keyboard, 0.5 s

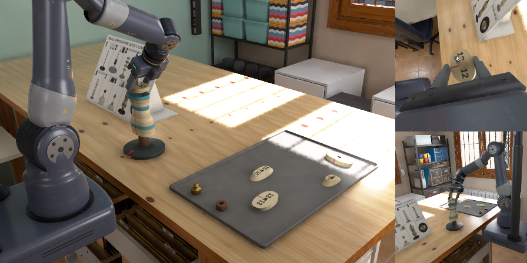R -197 411 1227, -46 77 45, 70 0 72, 57. Base. Camera 647, -1 43 90, 100 3 0

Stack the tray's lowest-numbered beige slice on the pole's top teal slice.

> f12 x2
